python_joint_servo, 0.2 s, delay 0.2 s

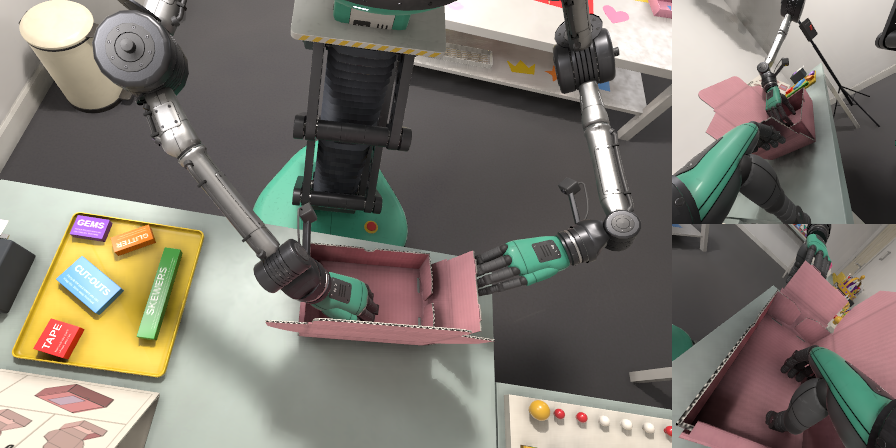R joints 65 24 -92 68 102 -42 -57, 486 0 778, 0 0 -100, 8 100 0, 59, tips 15 10 125, 21 84 125, 4 84 125, -12 85 122, -27 87 109. L joints 2 39 -1 88 99 -73 -86, 416 257 827, 13 -38 -92, -27 88 -40, 96, tips 15 18 120, 21 -96 126, 4 -98 125, -12 -101 121, -28 -101 104. Torso joints 313. Base. Camera 680 -75 1524, -43 7 -90, -6 99 10
right.servo_j([1.131, 0.416, -1.598, 1.183, 1.788, -0.739, -0.990])
right.gripper.move(0.059)
right.move_thumb(0.015, 0.010, 0.125)
right.move_index(0.021, 0.084, 0.125)
right.move_middle(0.004, 0.084, 0.125)
right.move_ring(-0.012, 0.085, 0.122)
right.move_little(-0.027, 0.087, 0.109)
left.servo_j([0.038, 0.673, -0.012, 1.531, 1.728, -1.282, -1.493])
left.gripper.move(0.096)
left.move_thumb(0.015, 0.018, 0.120)
left.move_index(0.021, -0.096, 0.126)
left.move_middle(0.004, -0.098, 0.125)
left.move_ring(-0.012, -0.101, 0.121)
left.move_little(-0.028, -0.101, 0.104)
torso.move(0.313)
base.move(0.000, 0.000, 0.000)

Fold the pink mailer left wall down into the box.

right.servo_j([1.114, 0.408, -1.595, 1.158, 1.798, -0.739, -1.014])
right.gripper.move(0.068)
right.move_thumb(0.017, 0.005, 0.124)
right.move_middle(0.004, 0.091, 0.126)
left.servo_j([0.229, 0.654, -0.130, 1.425, 1.706, -1.390, -1.506])
left.gripper.move(0.068)
left.move_thumb(0.015, 0.003, 0.124)
left.move_index(0.021, -0.079, 0.126)
left.move_middle(0.004, -0.079, 0.126)
left.move_ring(-0.012, -0.080, 0.121)
left.move_little(-0.027, -0.086, 0.109)
